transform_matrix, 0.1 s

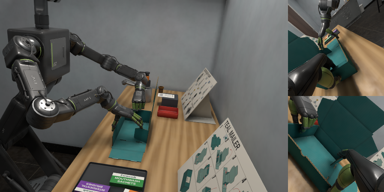R 476 -85 866, 16 5 -99, 94 30 17, 96, tips 15 -20 119, 21 113 121, 4 114 121, -12 114 117, -28 110 98. L 483 129 850, 2 -17 -99, -4 98 -17, 3, tips 16 -31 123, 17 -53 122, 7 -46 60, -10 -43 56, -22 -42 51. Base. Camera 634 -1111 1394, -8 94 -32, 99 12 8
right matrix: -0.304 0.940 0.157 0.476 0.953 0.300 0.051 -0.085 0.001 0.165 -0.986 0.866; gripper: 0.096; thumb: 0.015 -0.020 0.119; index: 0.021 0.113 0.121; middle: 0.004 0.114 0.121; ring: -0.012 0.114 0.117; little: -0.028 0.110 0.098
left matrix: -0.999 -0.037 0.025 0.483 -0.041 0.985 -0.170 0.129 -0.018 -0.171 -0.985 0.850; gripper: 0.003; thumb: 0.016 -0.031 0.123; index: 0.017 -0.053 0.122; middle: 0.007 -0.046 0.060; ring: -0.010 -0.043 0.056; little: -0.022 -0.042 0.051
base: 0.000 0.000 0.000

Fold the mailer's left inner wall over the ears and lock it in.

right matrix: -0.298 0.947 0.120 0.478 0.955 0.294 0.048 -0.087 0.010 0.129 -0.992 0.859; thumb: 0.016 -0.018 0.120; middle: 0.004 0.113 0.122; ring: -0.015 0.109 0.119; little: -0.029 0.112 0.097
left matrix: -0.999 -0.036 0.012 0.481 -0.037 0.985 -0.170 0.127 -0.005 -0.170 -0.985 0.840; gripper: 0.000; thumb: 0.016 -0.039 0.121; index: 0.017 -0.053 0.121; middle: 0.007 -0.046 0.062; ring: -0.010 -0.043 0.057; little: -0.021 -0.042 0.051
base: 0.000 0.000 0.001
